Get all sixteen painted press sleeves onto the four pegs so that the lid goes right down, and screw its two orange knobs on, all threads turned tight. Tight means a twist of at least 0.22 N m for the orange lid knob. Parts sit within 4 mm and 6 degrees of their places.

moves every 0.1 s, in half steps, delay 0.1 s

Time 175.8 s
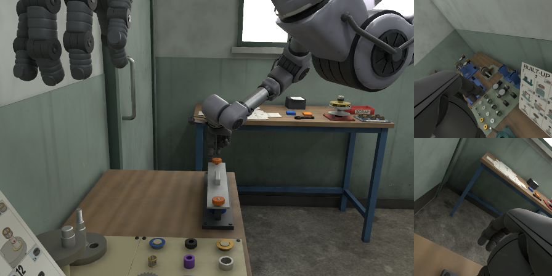C516 R511608553500600504512496599046t525518624i523579625m505579625r489540566l473538559e577526555 L475511325500600500522500598096t515512623i526395624m505394625r484394622l460398603e549509364

R534504490501472498500t487504499
R521506478498472499500t489495500
R500504473497472500500t494491501
R486502475499472502500t497489501
R476500478500472500500t501487502
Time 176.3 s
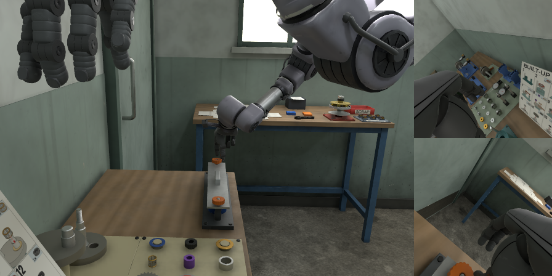C516 R515608549500600504487496599040t508524623i523579625m505579625r489540566l473538559e585526554 L476511325500600500522500598096t515512623i526395624m505394625r484394622l460398603e549509364

R468500480500472500500t503487501
R458500487499472502500t505490501
R456500496500474503500t508497501
R463498508500474503500t511503501
R474500516500474500500t511510501
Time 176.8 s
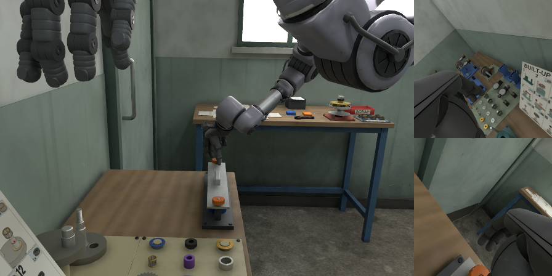C516 R506608546499600503462497592063t511502624i523579625m505579625r489540566l473538559e583526554 L476511325500600500522500598096t515512623i526395624m505394625r484394622l460398603e549509364

R488500524500474500500t508513501
R500500524502474501500t503516500
R514502525502474501500t499516500
R524502522503474500500t497513500
R531504515501472498500t492508500
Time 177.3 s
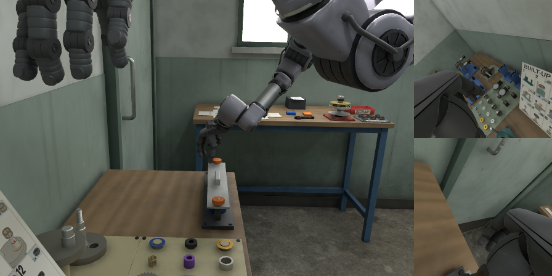C516 R505608551497600503442496581042t528522624i523579625m505579625r489540566l473538559e583517561 L476511325500600500522500598096t515512623i526395624m505394625r484394622l460398603e549509364

R532504500500470497500t489499500
R523504485500472500500t489490501
R511504471500472500500t488484502
R501506464498472499500t492479502
R492504463497476500500t497476502
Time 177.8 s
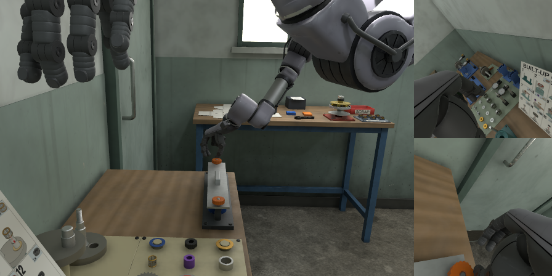C516 R509608549498600503423497564037t508528622i523579625m505579625r489540566l473538559e586512564 L476511326500600500522500598096t515512623i526395624m505394625r484394622l460398603e549509364

R492502470499486502500t500478502
R493502483499496502500t508486501
Rt508494501
Rt508500501
Rt506503501
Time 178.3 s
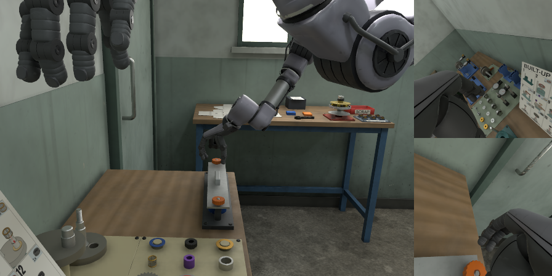C516 R508608545498600502419497559061t512503624i523579625m505579625r489540566l473538559e586513563 L476511325500600500522500598096t515512623i526395624m505394625r484394622l460398603e549509364

Rt505506501
Rt504508500
Rt503509500
Rt502510500
R491500496t501511500
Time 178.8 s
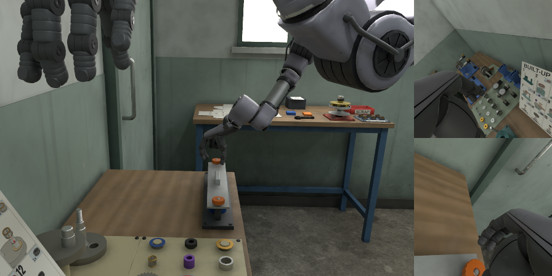C516 R508609545498600502419497559058t516506624i523579625m505579625r489540566l473538559e587513563 L476511325500600500522500598096t515512623i526395624m505394625r484394622l460398603e549509364

R481500489t501512500
R474500489t502514499
R471498499t502515499
R476498513t501516499
R482500522t498514499
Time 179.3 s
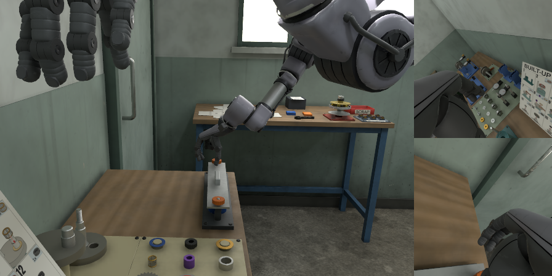C516 R503609543497600502419497559051t520514624i523579625m505579625r489540566l473538559e584516561 L476511325500600500522500598096t515512623i526395624m505394625r484394622l460398603e549509364

R493500527t496511499
R505500531t495506499
R516502529t494500500
R524502525t493495501
R527504514t494490501
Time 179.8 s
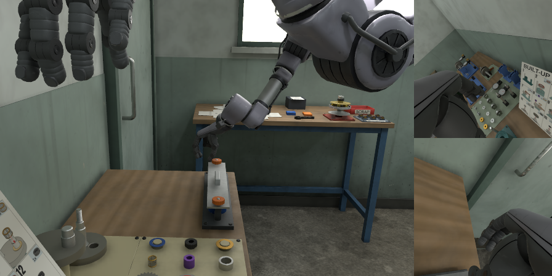C516 R503608549497600502419496559035t517529623i523579625m505579625r489540566l473538559e581510565 L476511325500600500522500598096t515512623i526395624m505394625r484394622l460398603e549509364

R528504505t494487502
R525504493t496484502
R520504482t499482502
R510504473t502482501
R498502469t504486500
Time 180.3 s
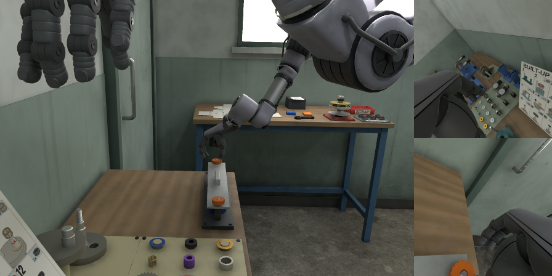C516 R509609548498600503419497559050t508514624i523579625m505579625r489540566l473538559e585511564 L476511325500600500522500598096t515512623i526395624m505394625r484394622l460398603e549509364

R492500473t507491500
Rt508498500
Rt506503500
Rt504505500
Rt503507501
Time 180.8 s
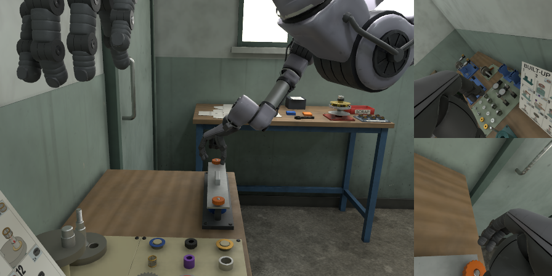C516 R508609545498600502419497559059t516505624i523579625m505579625r489540566l473538559e587514562 L476511325500600500522500598096t515512623i526395624m505394625r484394622l460398603e549509364

Rt502509501
Rt502510501
R497500500t502511500
R492500497t502512500
R486500492t501513499
R480500491t501515499
R476500495t501516499
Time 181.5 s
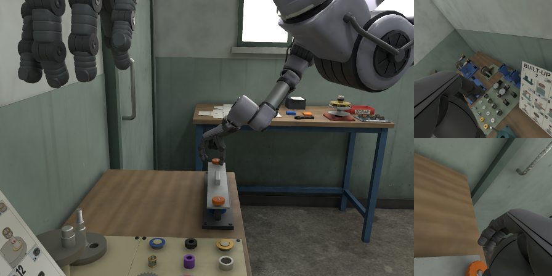C516 R507609543498600502419497559056t516508624i523579625m505579625r489540566l473538559e587516561 L476511325500600500522500598096t515512623i526395624m505394625r484394622l460398603e549509364

R476500503t501516499
R477498508t501518499
R474498506t502520499
R469498495t501521498
R489500485t499515498
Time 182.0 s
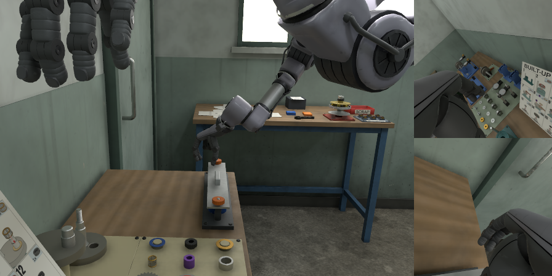C516 R500609542497600502419497559039t517526623i523579625m505579625r489540566l473538559e584519560 L476511325500600500522500598096t515512623i526395624m505394625r484394622l460398603e549509364

R527502475t498495500
R554500487t498488501
R556500510
R542500520t499493501
hold
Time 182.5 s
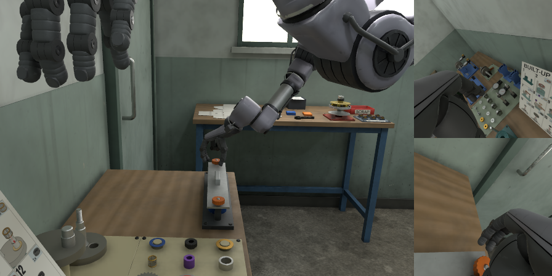C516 R512609542497600503419496559049t515515624i523579625m505579625r489540566l473538559e591516560 L476511325500600500522500598096t515512623i526395624m505394625r484394622l460398603e549509364

R502500501
hold
hold
R502498501t500504500i500497500m500497500
Rt500506500i500495500m500495500
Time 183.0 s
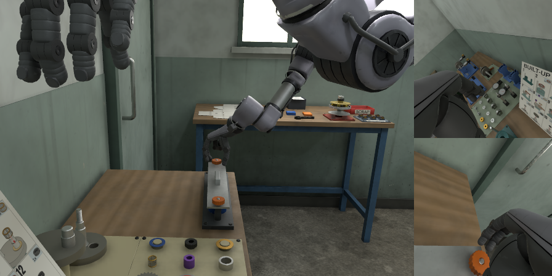C516 R512609542497600502419497559047t515516625i523578625m505578625r489540566l473538559e591515560 L476511325500600500522500598096t515512623i526395624m505394625r484394622l460398603e549509364

Rm500495500
R499502502t500505500i500495500m500495500
Rt500504500i500495500m500495500
R500500500t500504500i500495500m500495500
Rt500505500i500495500m500495500
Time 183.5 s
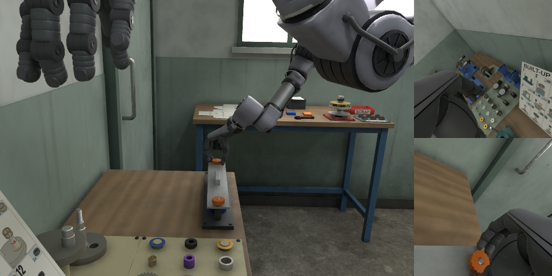C516 R511609542497600502419497559034t515522625i523571625m505570625r489540566l473538559e591515560 L476511325500600500522500598096t515512623i526395624m505394625r484394622l460398603e549509364

Rt501500500i500495500m500495500
Ri500495500m500495500
Rt500503500i500499500m500499500
Rt501519495i500494498m500494497r500500498l500500499
Rt503534488i499487495m500488494r500500497l500500497
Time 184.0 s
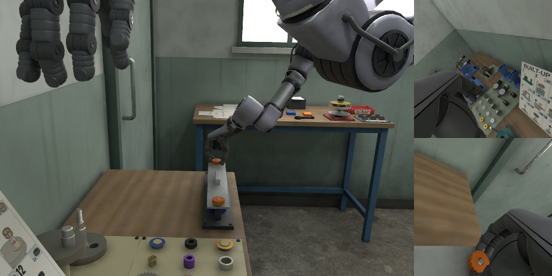C516 R511609542497600502419497559028t515523625i522567625m505566625r489540566l473538559e591515560 L476511325500600500522500598096t515512623i526395624m505394625r484394622l460398603e549509364

Rt505542482i498481493m500482492r500500497
Rt505539483i498480493m500482492r500500497l500500498
R499498502500506500500t505539483m500481492r500500497l500500498
R499498502500514500500r500500497l500500498
R499500502500520500500i498480493r500500497l500500498
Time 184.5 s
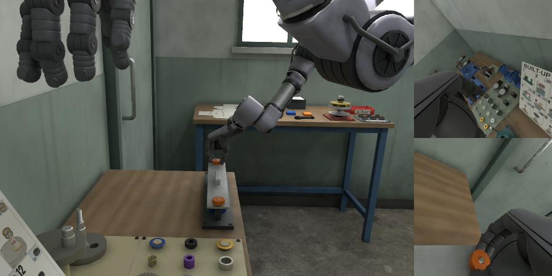C516 R512609542498600502422497563025t513526624i522566625m505566625r489541561l473538555e591516560 L476511325500600500522500598096t515512623i526395624m505394625r484394622l460398603e549509364

R499500502500526500500
R499498502500528500500t508539483m500481491r500501497l500501498
R500500503500530500500
R500500503500534500500
R502498501501536498500r500501499l500501498
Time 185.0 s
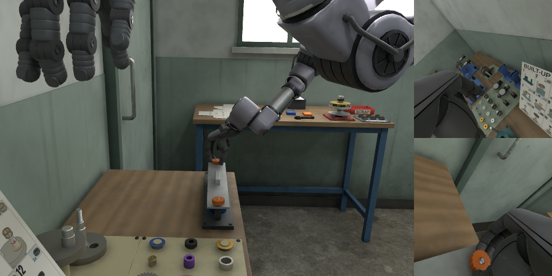C516 R511609542498600502441497581025t511526624i522566625m505566625r488541557l473539553e592523554 L476511325500600500522500598096t515512623i526395624m505394625r484394622l460398603e549509364

R502498501503536500500
R502500501502536501500t510539483r500501499l500501499
R503500502500540500500
R503500502500542500500
R502500501501544498500t512539483m500480491
